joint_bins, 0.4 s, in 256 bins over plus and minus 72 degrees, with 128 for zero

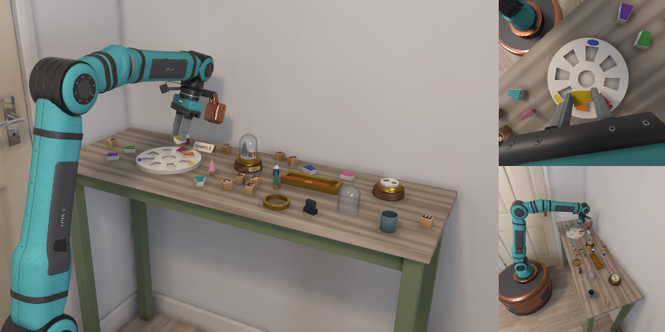R joints 6 12 88 9 96 27, 718 -29 90, -27 19 -95, 55 83 1, 35. Camera -723 -836 662, 86 34 -38, 37 -93 1

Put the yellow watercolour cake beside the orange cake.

129 127 135 120 124 102 67
